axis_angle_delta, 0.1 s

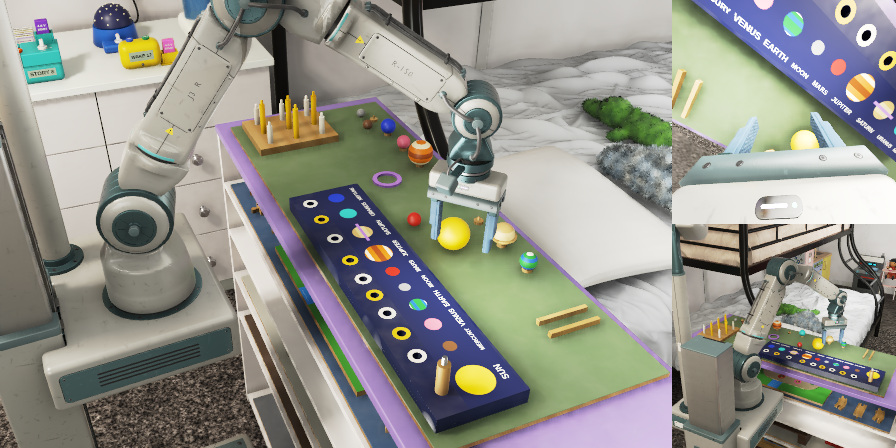R 525 -216 92, 0 1 -100, -63 78 1, 75. Base. Camera -49 -999 754, 34 76 -56, 91 -42 -1

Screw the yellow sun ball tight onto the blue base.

position: 0.8 1.6 1.0
base: 0.0 0.0 0.0
